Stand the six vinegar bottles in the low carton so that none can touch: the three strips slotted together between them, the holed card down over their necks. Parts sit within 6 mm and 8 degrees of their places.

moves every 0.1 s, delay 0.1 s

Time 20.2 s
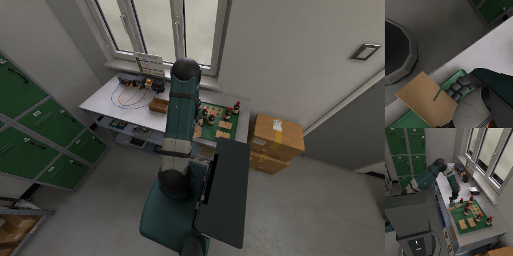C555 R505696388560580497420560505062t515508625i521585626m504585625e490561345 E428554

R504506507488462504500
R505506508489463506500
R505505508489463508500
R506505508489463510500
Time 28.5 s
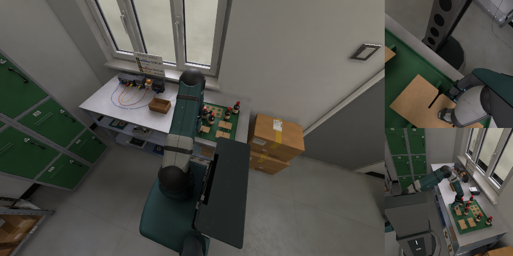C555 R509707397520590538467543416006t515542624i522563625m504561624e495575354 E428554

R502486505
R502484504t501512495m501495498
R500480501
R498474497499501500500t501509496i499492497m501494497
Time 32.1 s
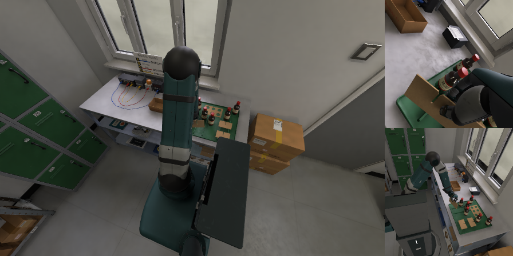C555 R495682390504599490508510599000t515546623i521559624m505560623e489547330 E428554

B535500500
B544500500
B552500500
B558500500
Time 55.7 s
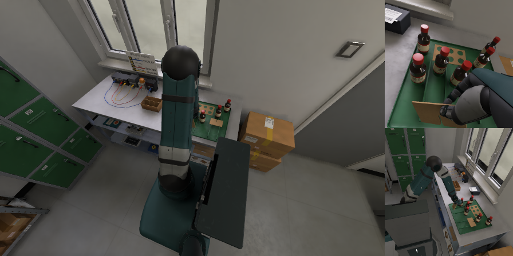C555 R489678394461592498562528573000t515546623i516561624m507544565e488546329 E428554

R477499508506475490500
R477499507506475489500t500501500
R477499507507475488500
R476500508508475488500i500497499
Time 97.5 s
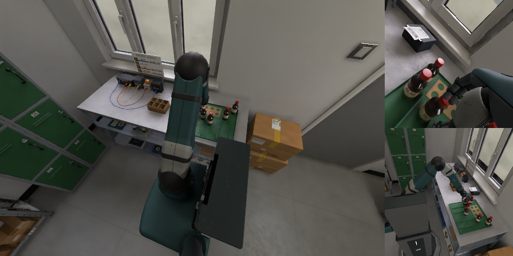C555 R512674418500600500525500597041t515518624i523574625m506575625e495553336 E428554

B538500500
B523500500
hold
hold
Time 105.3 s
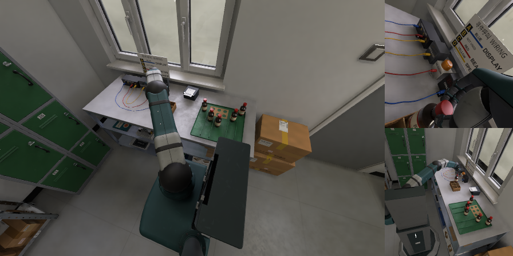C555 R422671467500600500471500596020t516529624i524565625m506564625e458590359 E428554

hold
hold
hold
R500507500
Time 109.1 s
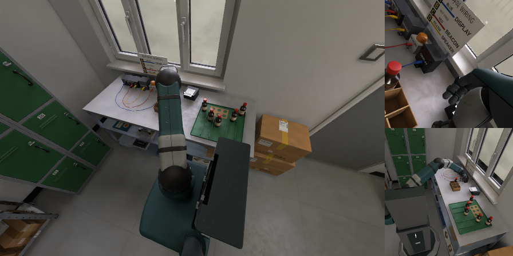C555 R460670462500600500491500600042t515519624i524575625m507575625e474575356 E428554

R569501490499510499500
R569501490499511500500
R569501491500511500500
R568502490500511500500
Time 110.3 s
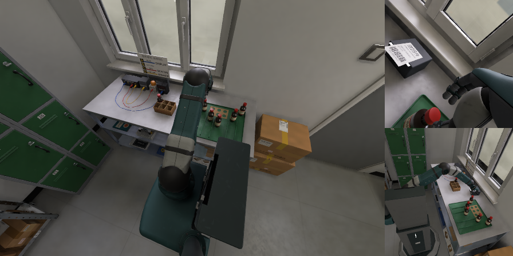C555 R521674453500600500525500597042t515519624i524575625m507575625e499573353 E428554

R500506500
R500512500
R499516500
R499517499
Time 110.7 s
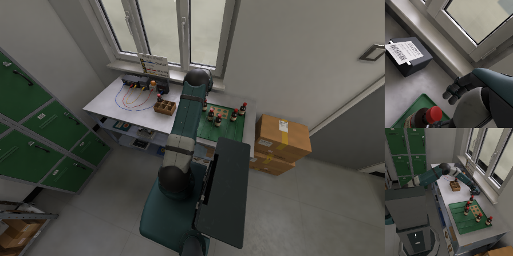C555 R522677453500600500525500597042t515519624i524575625m507575625e499575353 E428554

R499516499
R500514500
R500509500
hold
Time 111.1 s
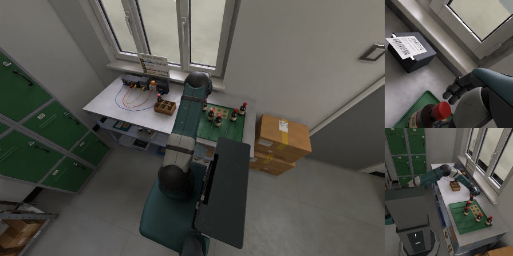C555 R521684453500600500525500597042t515519624i524575625m507575625e500578355 E428554

hold
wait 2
Rt500506500i500495500m500496500
hold
Rt500505500i500495500m500496500
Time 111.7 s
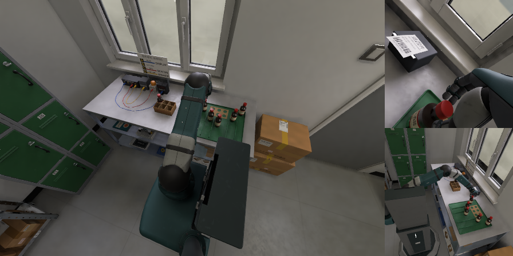C555 R521684453500600500525500597036t515521624i524573625m507573625e500579356 E428554

Rt500504500i500495500m500496500
Rt500504500i500495500m500496500
Rt500504500i500495500m500496500
Rt500505500i500495500m500496500
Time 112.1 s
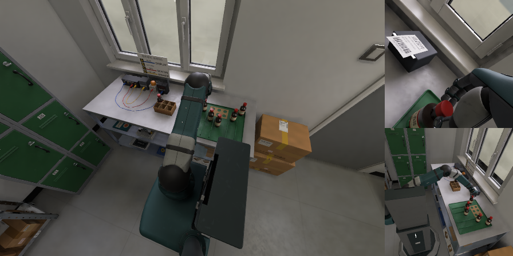C555 R521684453500600500525500597025t515527625i524566626m507567625e500579356 E428554

Rt500499500i500499500m500496500
Rt500499500m500496501
Rt500506499i499496499m500499500
Rt501517496i499492498m500496498
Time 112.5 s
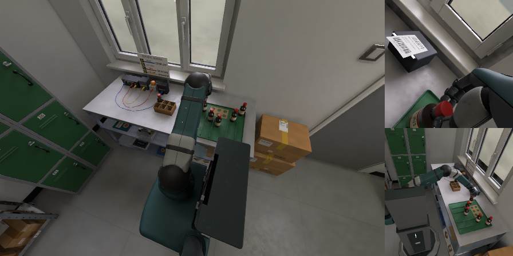C555 R521684453500600500525500597024t515526625i524565626m507564626e500579356 E428554

Rt502520494i499490497m499494496
hold
Ri498489497m500493497
Rt502518495
Rm500493498
R499494500t502519494
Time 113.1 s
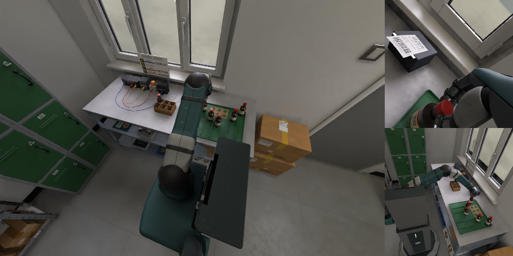C555 R521684453500600500525500597020t515529624i524565626m506564624e500579356 E428554

R498485500i498488496m500492497
R496473501500499500500t502521493i498487496
R492463501t502523492i498486496m500490496
R481461504500497500500
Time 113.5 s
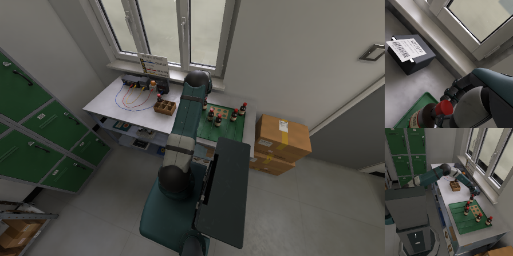C555 R520679453500600500524500597020t515529624i524565626m507564625e499575354 E428554

R464467508500494500500m499490496
R449477512500492500500t503523492
R440485514500490500500
R437490515500490500500
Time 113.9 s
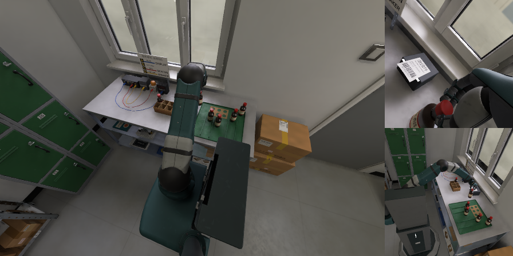C555 R507665456500600500517500599019t514530624i525564626m506564625e493569351 E428554

R435492515500490500500
R435494515500490500500
R435496515500490500500
R435499515500490500500
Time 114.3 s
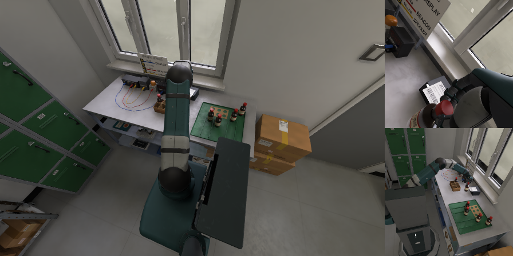C555 R480662462500600500502500600019t514530624i525564626m506564625e482571354 E428554

R435500514500490500500
R438501513500491500500
R443501512501493501500
R454501510501494501500
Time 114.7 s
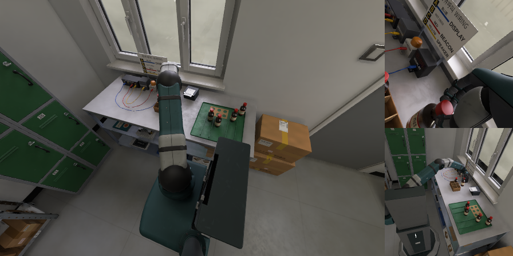C555 R454662468501600499487501599019t514530624i525564626m506564625e471580358 E428554

R467500507500496500500
R481499504500497500500
R491499501t504523492i497486495
hold
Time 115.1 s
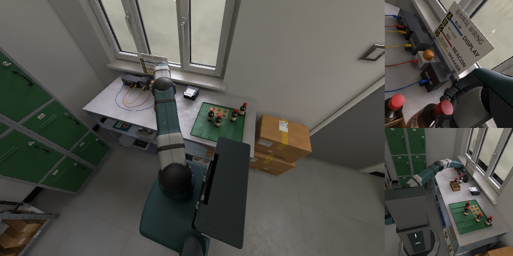C555 R439663472500600499480501598019t514530624i525564626m506564625e465588360 E428554

hold
hold
R499508501
R498515500
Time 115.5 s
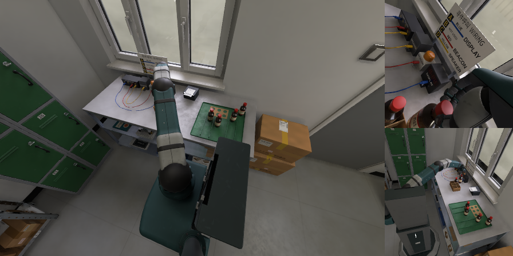C555 R439663472500600500480500598019t515530624i524564626m506563625e465588360 E428554

R496514494
R495507487501499500500
R494502482501498500500
R493500481
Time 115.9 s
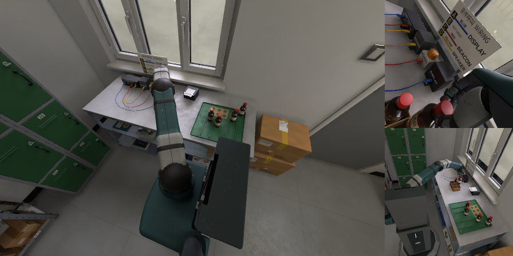C555 R437668468500600500479500598019t515529624i524564626m506563625e464585359 E428554

R494500485499499500500
R496501490
R499506495
R500508498
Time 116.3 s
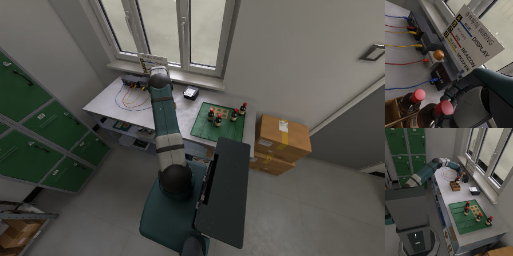C555 R435669463500600500478500597019t515529624i524564626m506563625e463581357 E428554

R500506500
hold
hold
R500499499
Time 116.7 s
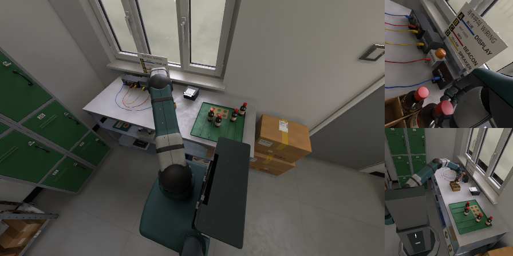C555 R435672463500600500478500597019t515529624i524564626m506563625e463582357 E428554

hold
R500500500
R500507500
R500514500
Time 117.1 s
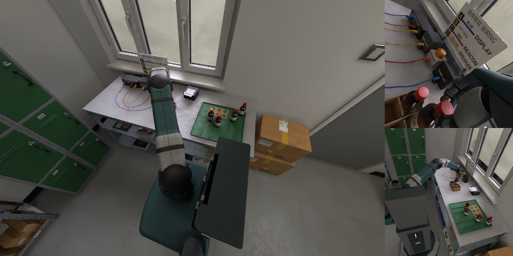C555 R435673463500600500478500597019t515529624i524564626m506563625e463583358 E428554

R501520500
R501521500
R500518500
R500512500501500500500
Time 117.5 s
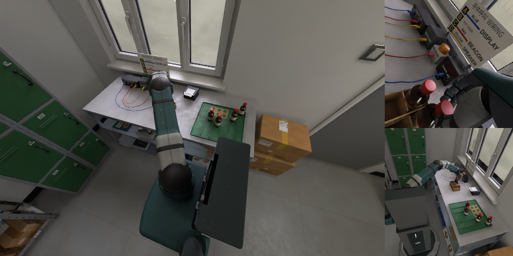C555 R435681463500600499478501597019t515529624i524564626m506563625e463586359 E428554

R500508500
R500505500
R500502500
hold
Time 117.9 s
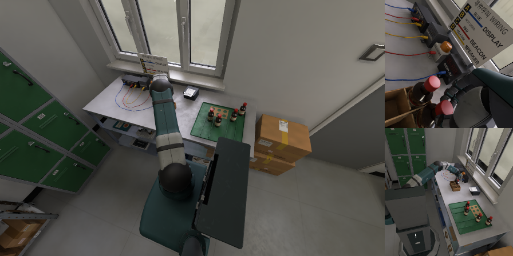C555 R435684463500600500478500597019t515529624i524564626m506563625e463589360 E428554

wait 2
R500500500t502518494i498489496m500493497
Rt501506499i499496499m500498499
Rt500499500i500501500m500501500
R500500499t500497500i500503500m500503500
Rt500496500i500505500m500505500
Rt500490499i500511499m500512500
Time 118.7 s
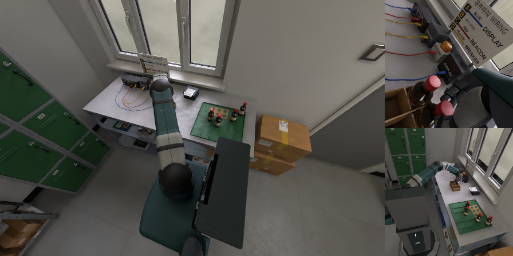C555 R435684463500600500478500597025t515526625i524567626m506566625e462589360 E428554

Ri500508500m500510501
Rt500495500m500505500
hold
hold
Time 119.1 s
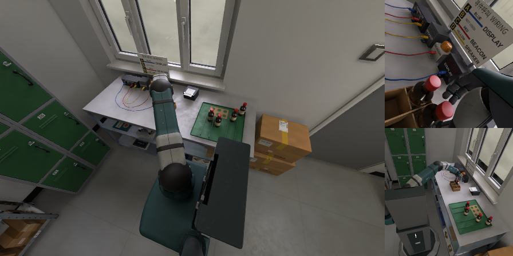C555 R435684463500600500478500597043t515518624i524576626m506575625e463589360 E428554

R500499500
R500491500
R500482500
R502475499
R506473497
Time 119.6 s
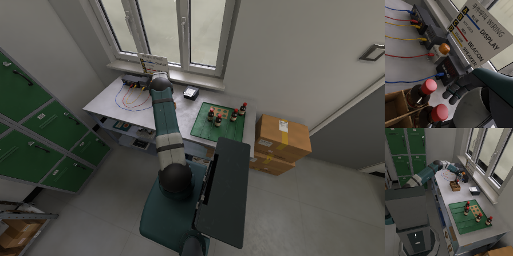C555 R435679463500600500478500597042t515518624i524576626m506575625e463587359 E428554

R519475492500503500500
R534480487499505500500
R547489482499507500500
R555496479500508500500
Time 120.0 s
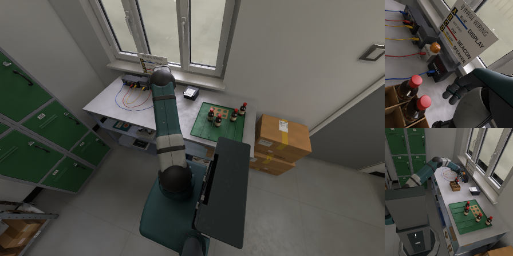C555 R445670459500600500483500598042t515518624i524576626m506575625e467576356 E428554

R559500477500509500500
R560500476499509500500
R561501477499510500500
R561501477499510500500
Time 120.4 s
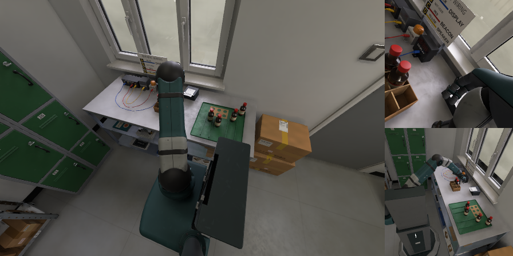C555 R470670449500600500496500600042t515518624i524576626m506575625e476566350 E428554

R561501477500510499500
R562500476500510499500
R562500476499511500500
R562501476499512500500
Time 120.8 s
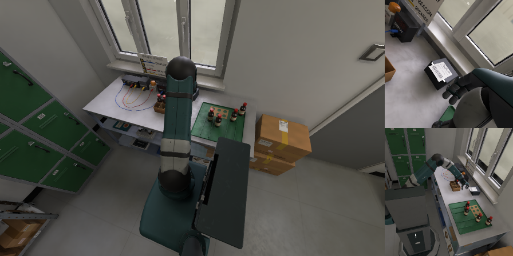C555 R495670439500600501511499599042t515518624i524576626m506575625e487560345 E428554

R561502477500511500500
R560503477500511499500
R555506478499510500500
R549509481500509500500
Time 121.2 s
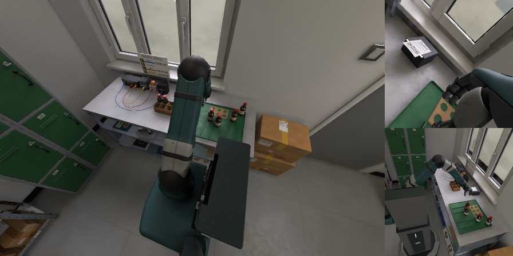C555 R522671429500600500530500596042t515518624i524576626m506575625e499557340 E428554

R536509486500507500500
R525506491500505500500
R513503495
hold
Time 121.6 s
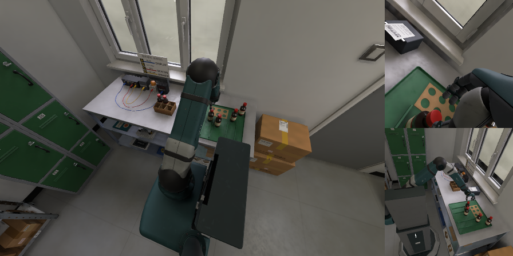C555 R533674425500600500537500593042t515518624i524576626m506575625e503558340 E428554

R502500499
hold
hold
hold
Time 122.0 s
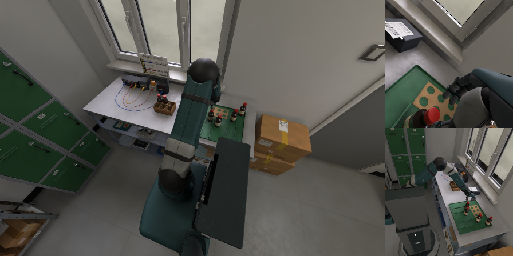C555 R533674424500600500537500593042t515518624i524576626m506575625e504558339 E428554

R499506500
R499512500
R499516500
R499517500
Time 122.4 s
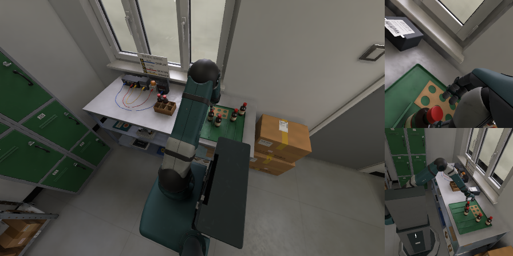C555 R533678424500600500537500593042t515518624i524576626m506575625e504559341 E428554

R499516499
R499514499
R500508499
R500503500
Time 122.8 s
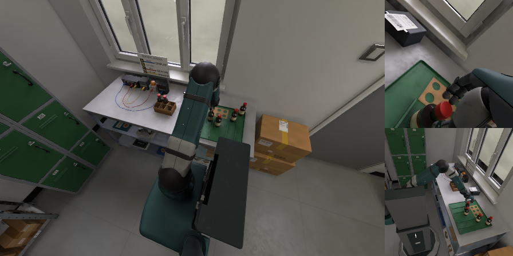C555 R533684424500600500537500593042t515518624i524576626m506575625e505563343 E428554

hold
hold
Rt500507500i499494500m500496500
hold
Rt500506500i500494500m500496500
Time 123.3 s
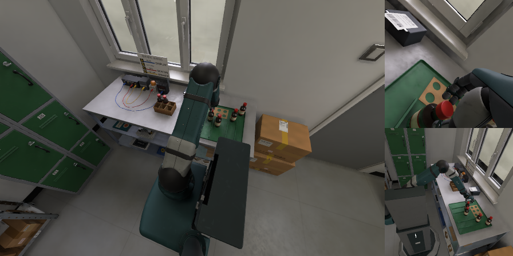C555 R533684424500600500537500593036t515522625i524572626m506573625e505564344 E428554

Rt500505500i500494500m500496500
Rt500504500i500494500m500496500
Rt500504500i500494500m500496500
Rt500499500i500498500m501496501
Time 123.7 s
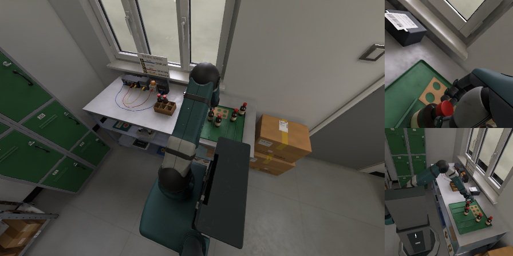C555 R533684424500600500537500593025t515527625i524566626m506568625e505564344 E428554

Rm501496500
Rm500495500
Rt500501500m500497500
Rt501511498i499494499m500497499
Rt502520495i499490497m499493497
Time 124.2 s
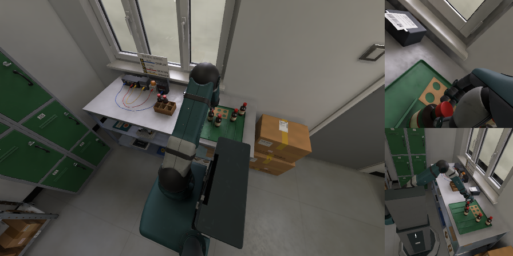C555 R533684424500600500537500593024t515525625i524565626m507564626e505564344 E428554

Rt502525492i498487496m499490495
Rt501517495i499490497m499492497
Rm500493497
Rt502516495
R500498500i498491497
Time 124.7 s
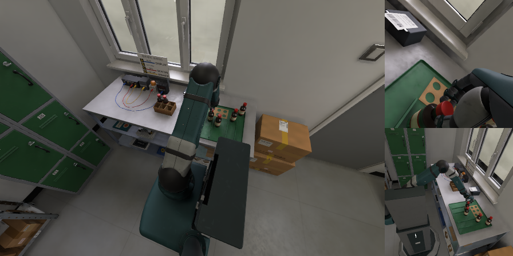C555 R533684424500600500537500593020t515528624i525563626m506564625e505564344 E428554

R499489500500499500500
R497478501t502517495i498490497m500492497
R493466503500498500500t502519494i498489496m500491496
R487459506500497500500t502522493i498488496m500490496
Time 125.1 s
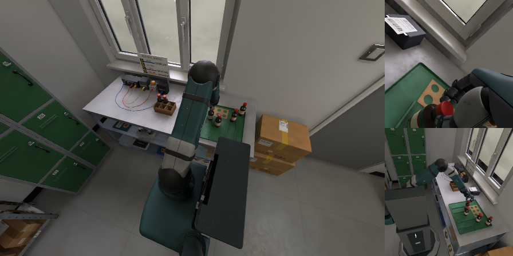C555 R532679424500600500536500593020t515528624i525563626m506564625e504561342 E428554

R472463513500494500500t502523492m499489495
R455473519500491500500i497488496
R444483524500489500500t503523492
R439489526500488500500
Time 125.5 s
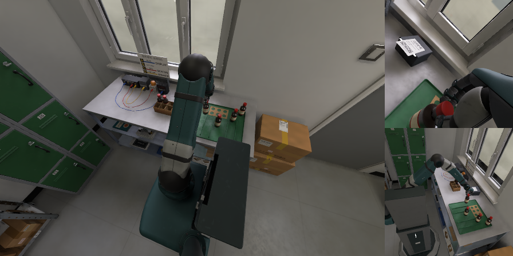C555 R515664432501600500524500597020t514529624i524563626m506563625e495554338 E428554

R437492527500488500500
R437493527500489501500
R436495527500489501500
R435498526500489500500
